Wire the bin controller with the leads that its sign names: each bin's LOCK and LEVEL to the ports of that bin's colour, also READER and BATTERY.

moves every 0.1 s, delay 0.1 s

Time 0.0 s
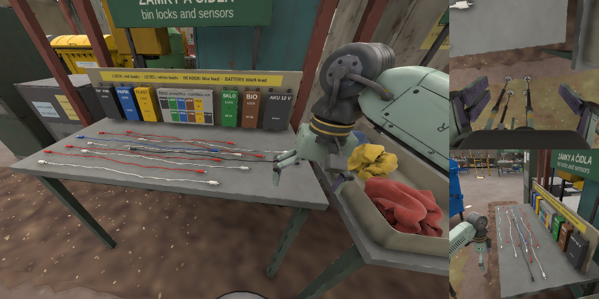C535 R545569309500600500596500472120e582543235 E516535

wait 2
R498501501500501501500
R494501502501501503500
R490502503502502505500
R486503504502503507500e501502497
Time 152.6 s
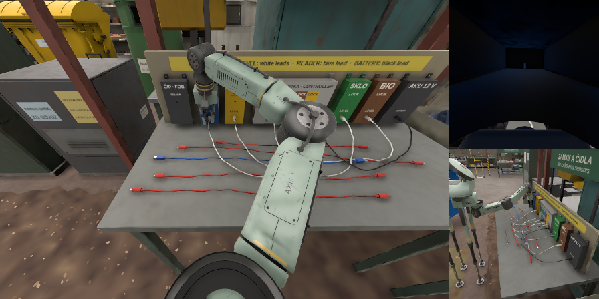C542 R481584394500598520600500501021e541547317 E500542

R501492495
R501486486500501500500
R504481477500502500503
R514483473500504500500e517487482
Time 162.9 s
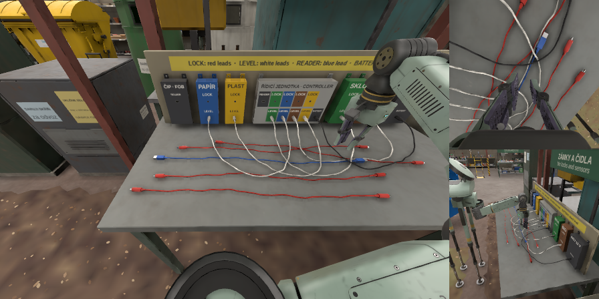C542 R597578344507600503545500411023e580546258 E500542

R460500501500482501500e501502497
R461499502500482501500e501502500
R461500502500481501500e501502502
R461500501500482501500e500501503
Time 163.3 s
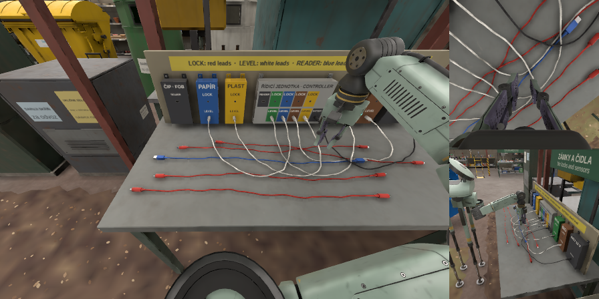C542 R580578345505600505568500427023e580547256 E500542

R461500501500482501500
R461499501500482500500
R460499501500482500500
R461500501500482501500e498500510
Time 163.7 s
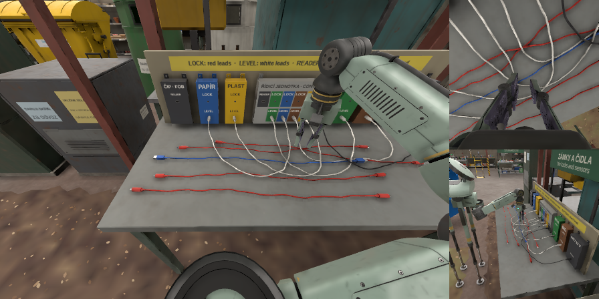C542 R563578345504600506586500448023e580547258 E500542

R461500502500482501500e497499512
R461499501500482501500e497500514
R461499501500482501500e497501516
R462500501500482500500e496501517
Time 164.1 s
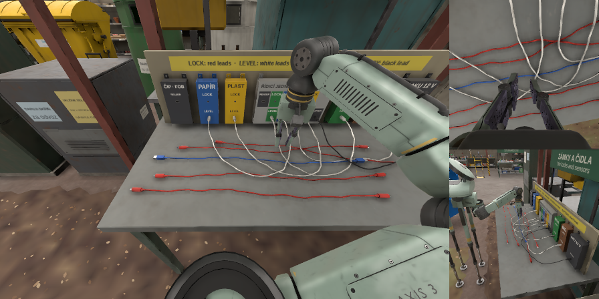C542 R545577346502600507597500474023e579547263 E500542

R461500501500482500500e494500519
R460500501500482501500e493500520
R461499501500482501500e493500521
R461499501500482500500e491499523
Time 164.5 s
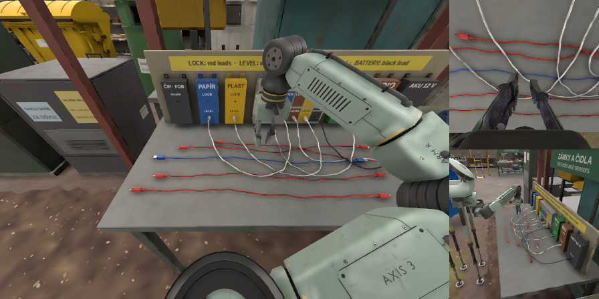C542 R528577347499600507600500501023e577547271 E500542

R461500501500482500500e490499523
R461500501500482501500e489501524
R461499501500482501500e487499525
R461500501500482500500e485498525
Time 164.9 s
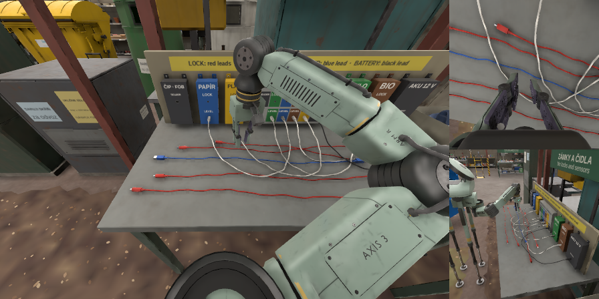C542 R510577348497600507596501529023e573547282 E500542

R461500501500482500500e484499525
R462500501500483501500e483500525
R461499501500482501500e481499526
R461499501500482500500e479499526
